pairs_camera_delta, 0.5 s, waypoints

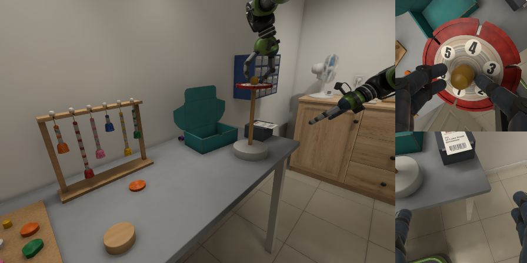R 508 -55 757, -38 47 80, 83 -22 52, 126, tips 0 -75 146, 12 74 147, -12 74 147. L 228 -213 733, -26 90 35, 96 27 2, 36, tips 0 27 146, 12 -26 147, -12 -26 147. Base. Camera 396, -4 -94 -35

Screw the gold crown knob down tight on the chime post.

R: rotation rx=+0.1 ry=+0.0 rz=+0.0 | L: position x=-1 y=-1 z=+4 rotation rx=-2.3 ry=-65.0 rz=-24.2 grip=+1 thumb thumb_x=+0 thumb_y=+1 thumb_z=+0 index index_x=+0 index_y=+0 index_z=+0 middle middle_x=+0 middle_y=+0 middle_z=+0 | base forward=+0 left=+0 turn_left=+0.0
